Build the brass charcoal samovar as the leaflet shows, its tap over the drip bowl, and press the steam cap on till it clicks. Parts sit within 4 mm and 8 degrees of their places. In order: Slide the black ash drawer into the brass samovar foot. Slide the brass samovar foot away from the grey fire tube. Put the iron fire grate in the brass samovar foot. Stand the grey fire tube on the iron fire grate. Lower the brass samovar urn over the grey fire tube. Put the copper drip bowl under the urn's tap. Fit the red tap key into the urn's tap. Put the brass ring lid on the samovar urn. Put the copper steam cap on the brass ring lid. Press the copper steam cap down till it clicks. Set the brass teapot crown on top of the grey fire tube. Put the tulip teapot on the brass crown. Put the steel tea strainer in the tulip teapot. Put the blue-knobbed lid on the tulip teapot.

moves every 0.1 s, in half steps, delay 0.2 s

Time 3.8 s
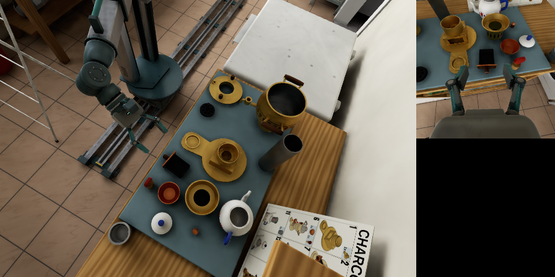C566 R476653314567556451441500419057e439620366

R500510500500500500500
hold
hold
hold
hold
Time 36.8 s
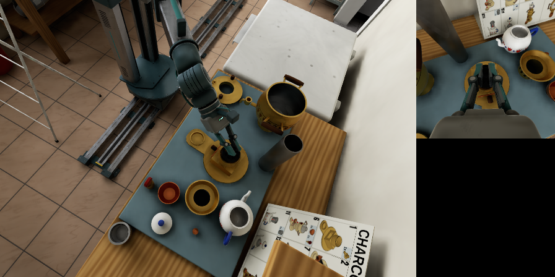C566 R536646308556559441427500431011e496611365

R500538500
R500530500
hold
hold
hold
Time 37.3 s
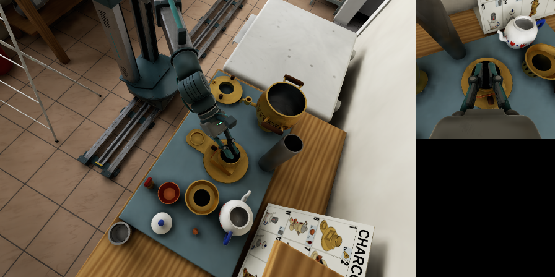C566 R536653308556559441427500431011e496617365

R500502500500500500510
R500502500500500500509
hold
hold
R497496501
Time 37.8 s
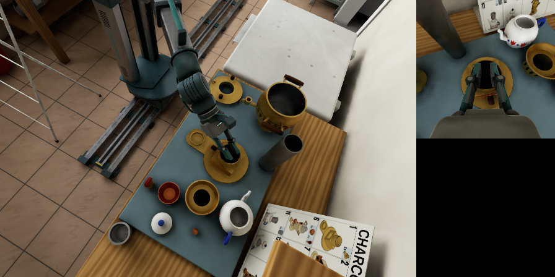C566 R536653308556559441427500431020e496618365

R495478504
R491456509
R489440512
R488436514
R491452509
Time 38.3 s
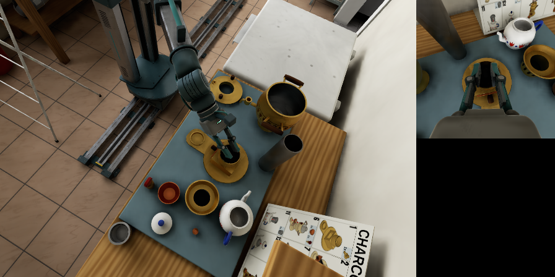C566 R534648309556559441427500431020e495613366

hold
hold
R500498500
hold
hold
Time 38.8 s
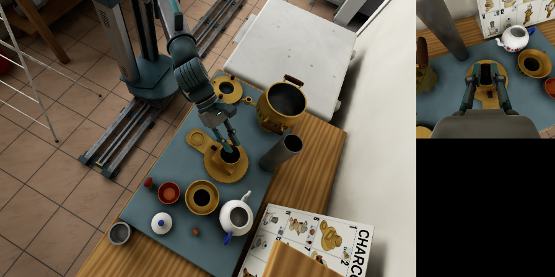C566 R533642310556559441427500431020e494608367

R520486502499500497540
R542472503497500496540
R571450505497502496540
R590436507495502497540
R602426506495502497540
R608424507496502495540
R606424506496502495531
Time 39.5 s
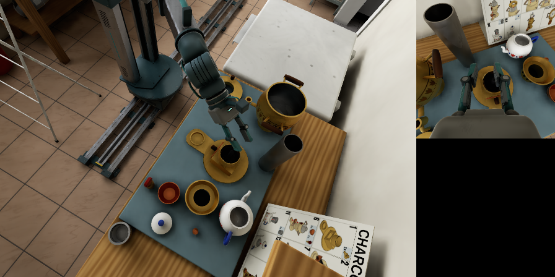C566 R544634311556557440427500432046e505601368

R600432505496502495500
R582442504495502497500
R562458504
R536474502
R518486501499500497500
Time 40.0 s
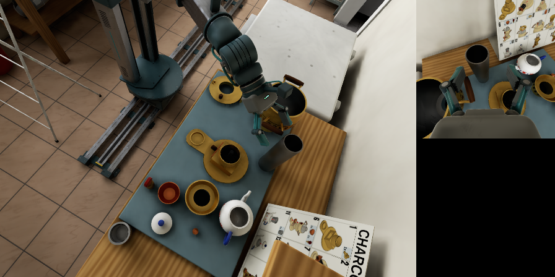C566 R564621312557553437426500433084e521592370

hold
hold
hold
R512520486
R524540474499500502500
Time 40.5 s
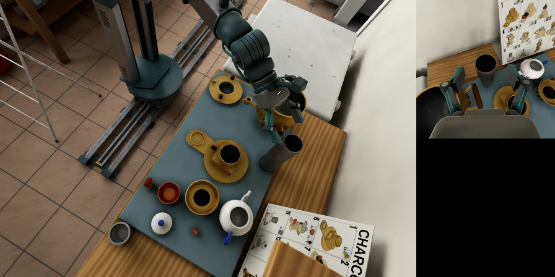C566 R567618312557552437426500433084e523590370

R531556465
R530558466
R524552472
R520544477
R513530484
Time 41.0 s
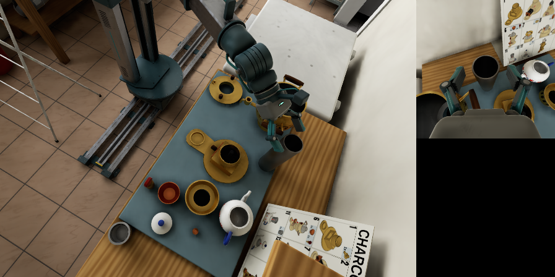C566 R571626307557553437426500433084e528598365

hold
hold
hold
R500500500500500500460
R500500500500500500460
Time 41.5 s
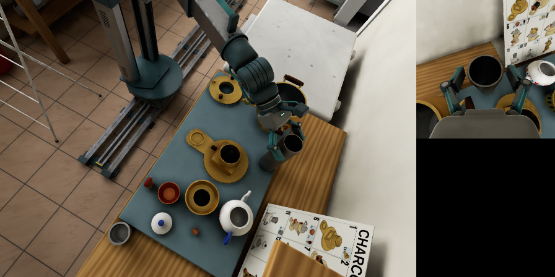C566 R573631305557553437426500433084e529602363

R500500500500500500460
R500500500500500500460
hold
hold
hold
hold
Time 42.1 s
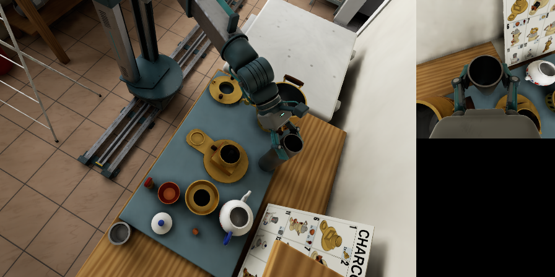C566 R573631305557553437426500433058e529602363

hold
hold
R498476499
R493452501
R472422501
R448406503
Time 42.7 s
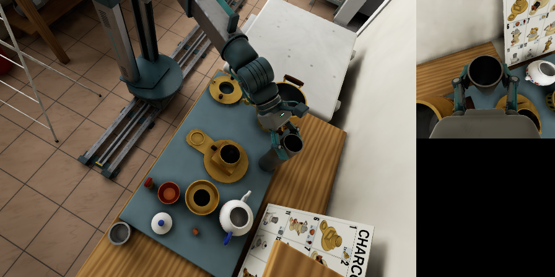C566 R573630304557553437426500433057e529599363

R426398505500498500500
R412396506
R400406506
R390420505500498500500
R387448506
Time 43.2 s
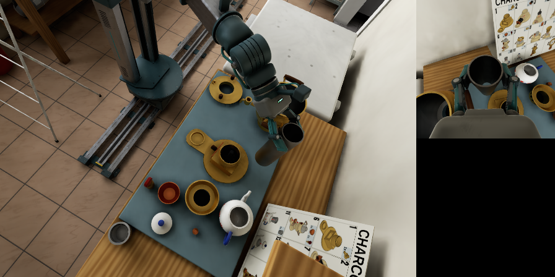C566 R562612305557553437426500433057e517583363

R389472507498498499500
R405494507
R426502505
R455502503
hold
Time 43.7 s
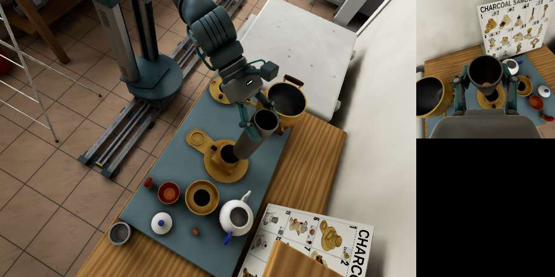C566 R541603306558553438427500432057e498578365

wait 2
R500500500
hold
R500508500
R500522500
R499536502
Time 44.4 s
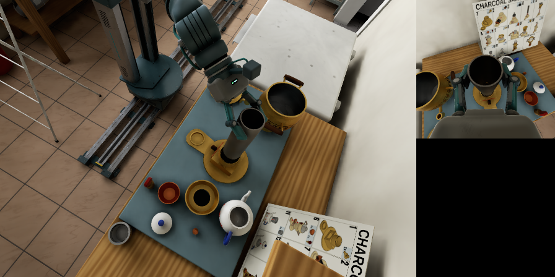C566 R537604306558553438427500432057e496578365

R499542502
R501540503502498501500
R502532501
R500528500
R500528500
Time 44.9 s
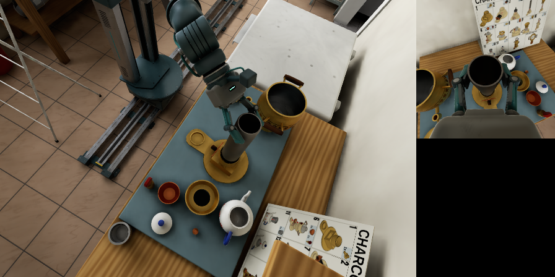C566 R537611306558553438427500432057e496584365

R499528502
R499524502
R499516502
hold
hold
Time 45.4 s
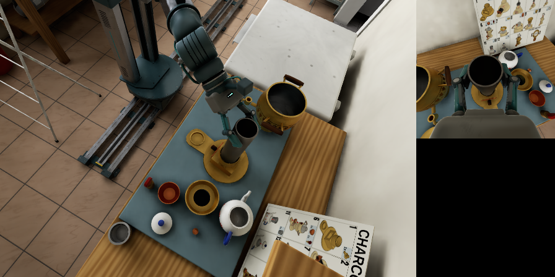C566 R537616306558553438427500431057e495589365

R500500500
R500500500
hold
R500500500500500500516
hold
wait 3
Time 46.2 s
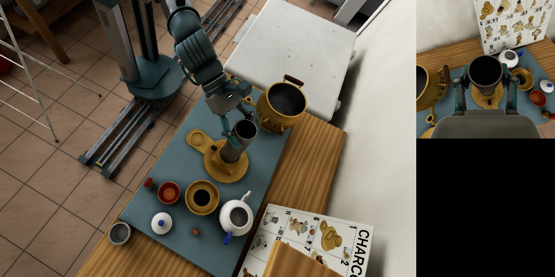C566 R537617306558553438427500431062e496589365

hold
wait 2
R489480512
R480456523
R473426536500498504500
R481410542500496509500
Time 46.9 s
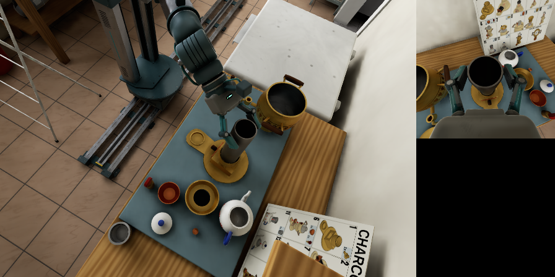C566 R536616307558553438427500431073e494587366

R518422558498494515500
R558446576498492520500
R593480593497492521500
R606506598499490522500
R607534596497490521500
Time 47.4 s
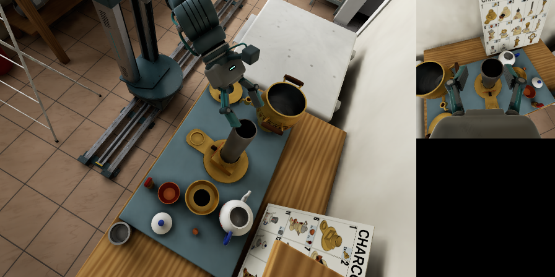C566 R538602318556558440430493429073e500574377

R601556590497490521500
R590576582497492521500
R578584571498492520500
R560576556497494517500
R546560541498494512500
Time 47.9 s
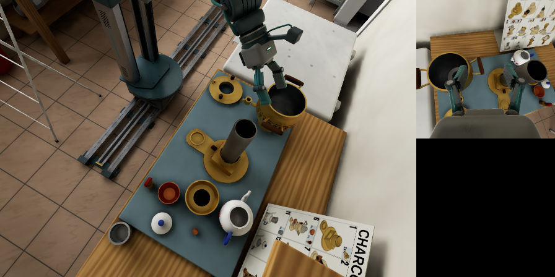C566 R558611336550564442436482425073e519580391

R527538526
hold
hold
R502502501
hold
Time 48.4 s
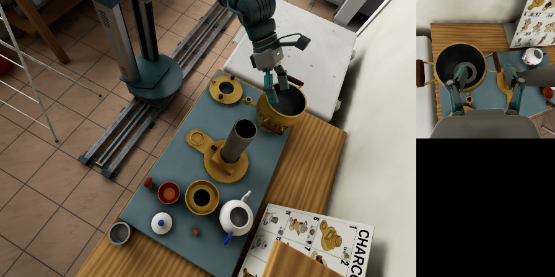C566 R565620343547567443440477423073e525585396

hold
R504522489502500501460
R510544478502500501460
R513562468502500501460
R513566468500500500461
R510562474
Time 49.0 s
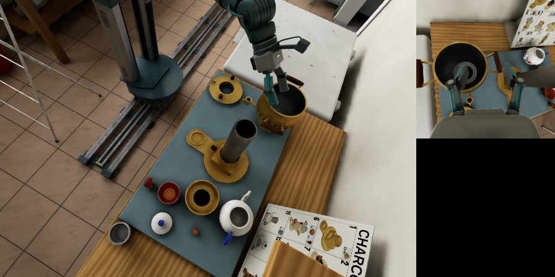C566 R566624341547568443440477423062e526589393

R508556477
R506550481
R505544482
R504530489
hold
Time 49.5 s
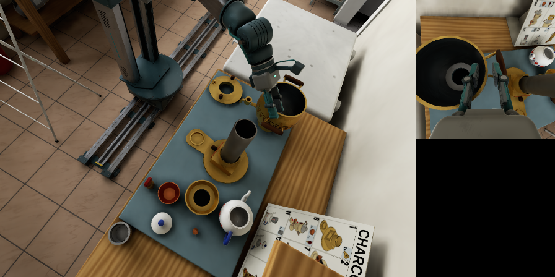C566 R568636336547568443440477423028e528599389

hold
hold
hold
R500500500500500500472
hold
hold
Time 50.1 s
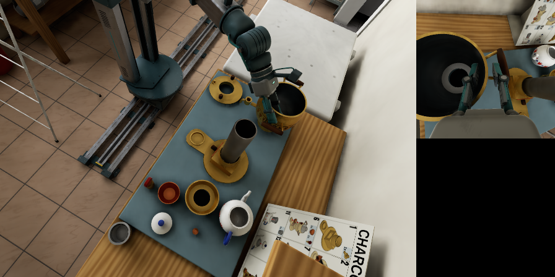C566 R569639335547567443440477423028e528601388

hold
hold
hold
hold
hold
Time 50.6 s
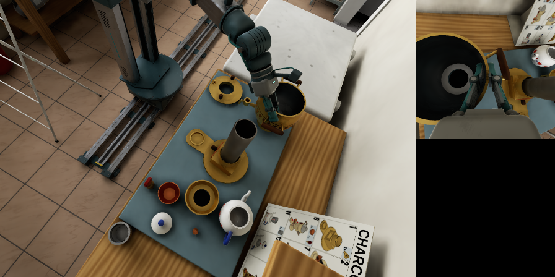C566 R569639335547567443440477423008e528601388

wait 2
R498478499
R497454498
R489424491
R480404487504502497500
R470388479504504497500
R464384471502506497500
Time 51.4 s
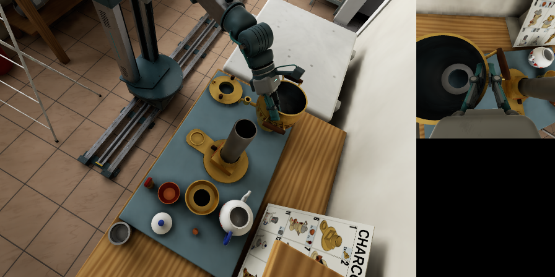C566 R568633334546568443441475423008e528594387

R460380469502506497500
R458380468502506497500
R458382468502506497500
R459384466502506497500
R458384465501506498500
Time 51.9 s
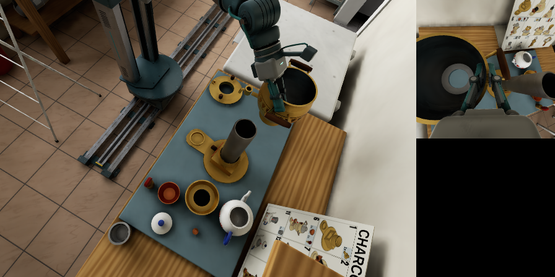C566 R561611328544568442438476425008e523574382

R459384466501506498500
R458384465502506497500
R454386463502506497500
R447390459502506497500
R443398455502508497500
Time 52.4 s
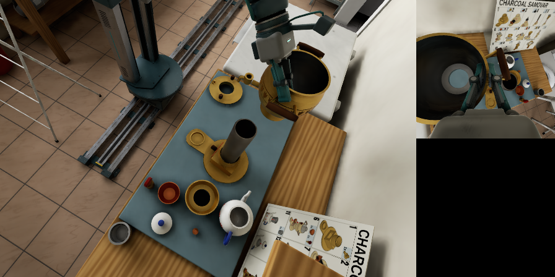C566 R553588321542568440436475428008e517555376

R432412446502508497500
R425426438502508497500
R417448431501506498500
R414468429501506498500
R418484434501506498500
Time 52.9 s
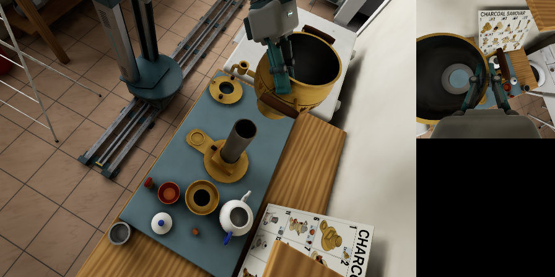C566 R541571310539568438432476431008e508540366

R426492440502506497500
R438494452
R451494464
R470494479502502497500
R484494491
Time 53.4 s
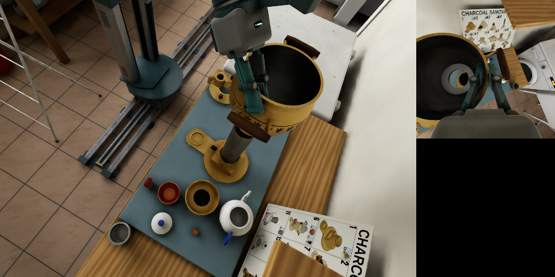C566 R526569297537568436430475433008e497539355

hold
hold
R498492503505500496500
hold
hold
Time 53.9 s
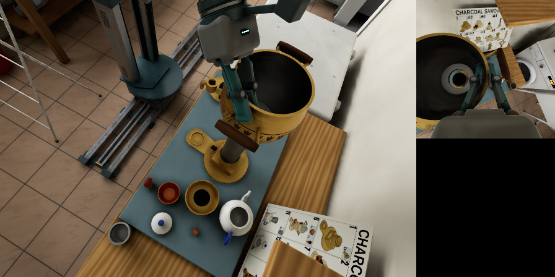C566 R523569295537567436430475434008e495539354

R499494502505500496500
hold
hold
R500508504504504497500
R501522507504506497500
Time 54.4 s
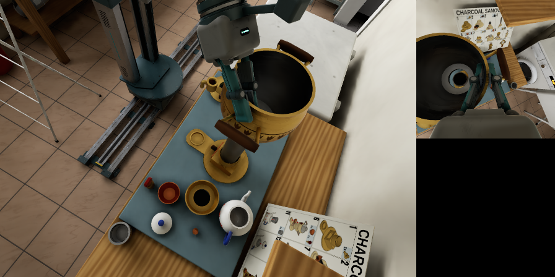C566 R523569295537568437429476433008e495539354

R502534508504508497500
R502540508504508497500
R501542507
R500542504
R498536503
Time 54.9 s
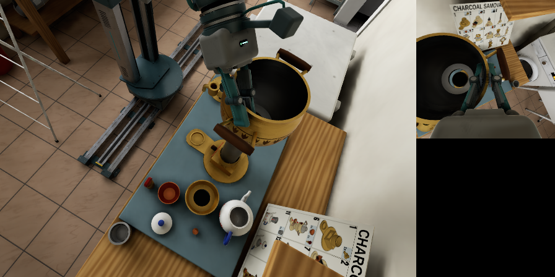C566 R524576296534568435426476437008e497545355

R498530503
R498530503
R500536504
R500554504
R500572504
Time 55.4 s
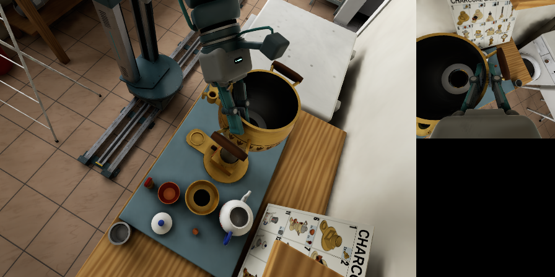C566 R524584296534568435426476437008e497552356

R500588504
R501596503
R501598503
R500598504
R500594504
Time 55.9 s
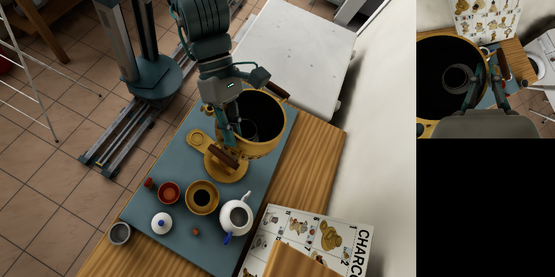C566 R524601296534568435426476437008e497568356

R500586504
R500568504
R500550504
R500536504
R498530503
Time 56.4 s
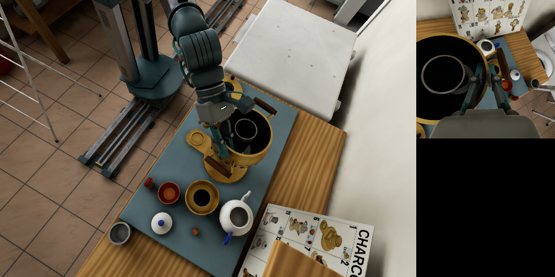C566 R524619296534568435426476437008e497583357

R499530502
R499530502
R497526501
R496518503
R496510503
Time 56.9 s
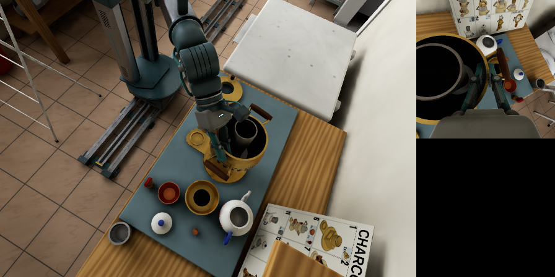C566 R524626296534568435426476437008e497589356

hold
hold
hold
R499496502
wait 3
R500500500500500500510
hold
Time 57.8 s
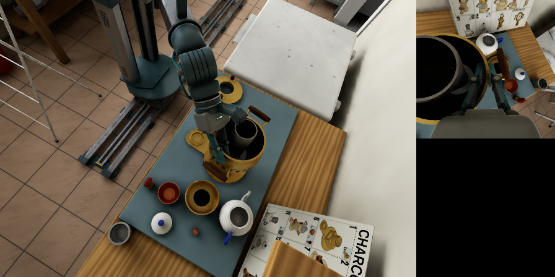C566 R524627296534568435426477437008e497590356

hold
hold
R499500502
R494486515
R485468531
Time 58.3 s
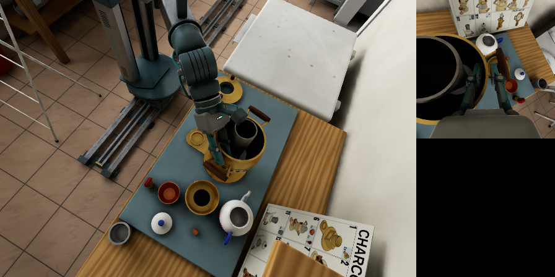C566 R524627296534568435426476437018e497591356

R478448547
R471434560
R470432561
R472434558
R478452543
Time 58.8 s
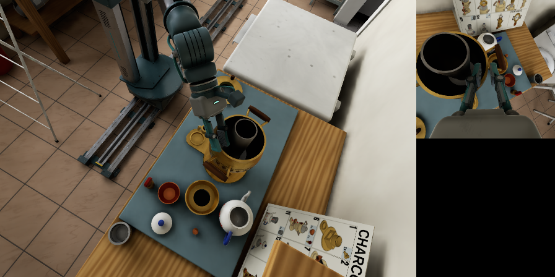C566 R520618304534568435426477437018e493582365

hold
hold
hold
hold
R478506495499498497540
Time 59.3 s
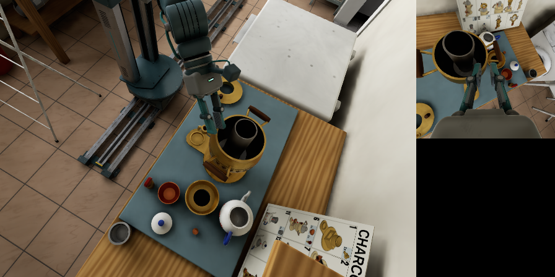C566 R517612310534568435426477437018e490577370

R452516487501494494540
R419530478501492489540
R398544469502488485540
R390558459501488482540
R390572450500486479540
R404586442500486479527
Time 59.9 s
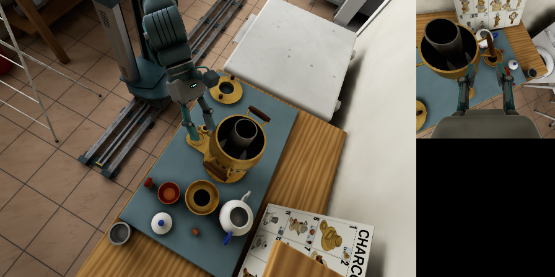C566 R505617306541566437428481433056e474584365

R419598436502486480500
R439608429502488480500
R454614426503488481500
R466612429503488483500
R473606433502490485500
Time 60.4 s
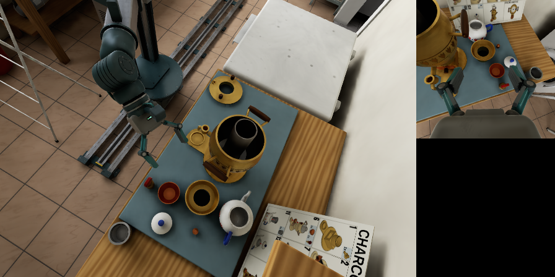C566 R488635294555560442433492427090e453603350

R480588445502492488500
R486566460501494489500
R491540475
hold
hold
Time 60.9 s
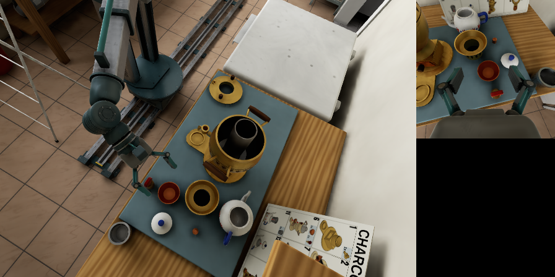C566 R483653283565555447437499422090e446620337

R500502500
hold
hold
R508520493
R517540486
R524556481
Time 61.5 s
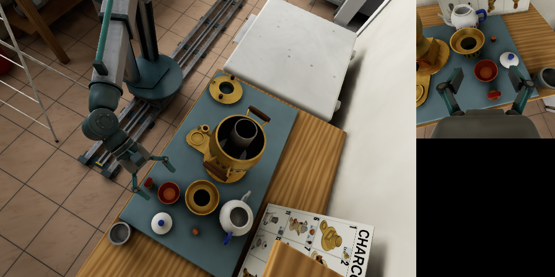C566 R483655281565555447437500422090e446621336

R523558483
R519550486
R513544489
R509530491
hold
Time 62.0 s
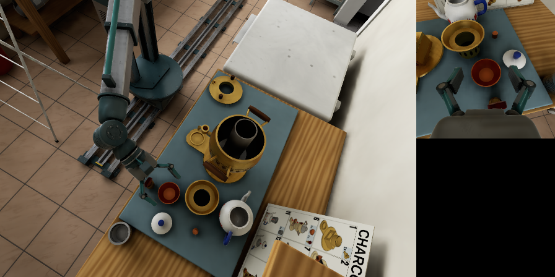C566 R487665278565555447437500422090e449631333

hold
hold
hold
R500500500500500500462
hold
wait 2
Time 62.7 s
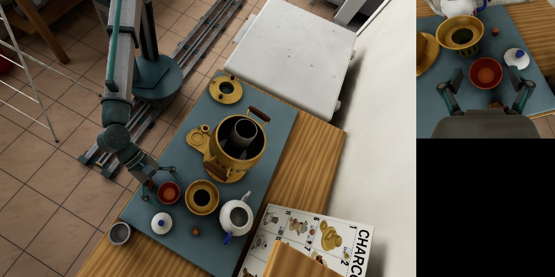C566 R488667278565555447437500422090e450632332

hold
hold
hold
hold
hold
